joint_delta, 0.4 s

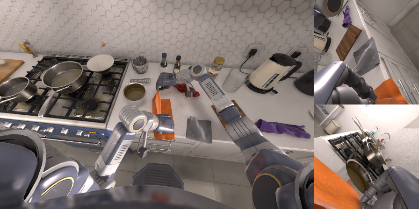R joints 19 50 -55 63 93 -66 -81, 548 39 561, 16 40 -90, -12 92 38, 0, tips 14 43 122, 17 52 124, 6 45 63, -10 43 56, -22 42 51. L joints -22 0 -12 127 17 -95 -47, 305 -2 557, 23 8 -97, -14 99 5, 0, tips 15 -41 125, 24 -49 125, 8 -49 126, -10 -43 56, -22 -42 51. Torso joints 724. Base. Head 6 57. Camera 103 6 1094, 54 5 -84, 10 -100 0

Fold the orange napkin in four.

R467502501494487524518500t503514494i503485492m500500500r500500500l500500500 L524458524534509498448500t502475489i497510495m497512493r500500500l501501501 B500500500
